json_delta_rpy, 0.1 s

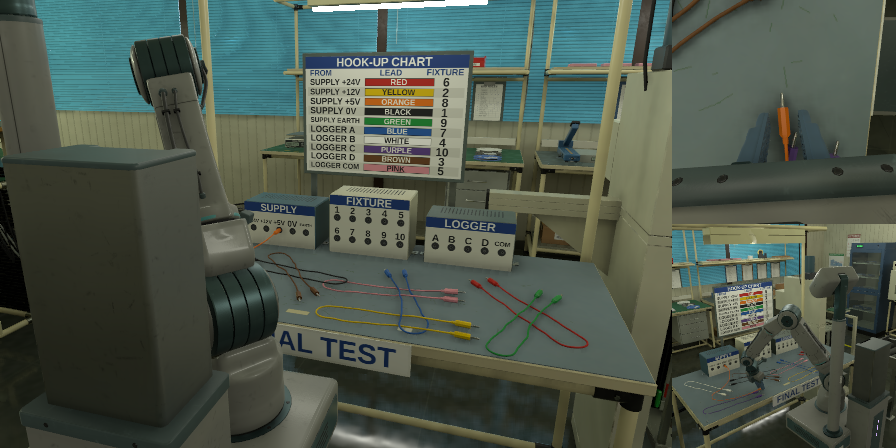R 430 178 23, 4 -35 -94, -99 -11 0, 28. Base. Camera -499 -311 466, 93 26 -28, 27 -96 0

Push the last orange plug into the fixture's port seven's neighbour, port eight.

{"arm": {"position": {"x": 0.0, "y": 0.1, "z": -0.5}}}
